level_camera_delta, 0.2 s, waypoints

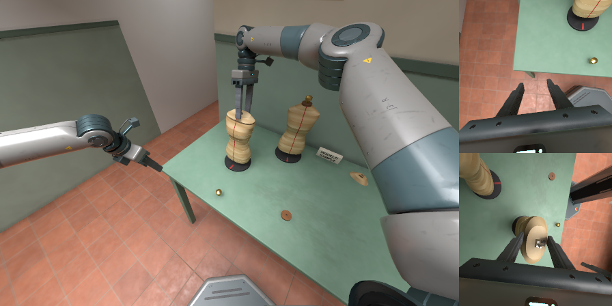R 58 359 589, -3 96 -27, -58 -23 -78, 64. L -318 498 417, 14 94 32, 92 0 -39, 62. Base. Camera 666, 0 71 70, 100 0 0

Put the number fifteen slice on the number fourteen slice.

R501503500500500500528 L500500500 B500500500
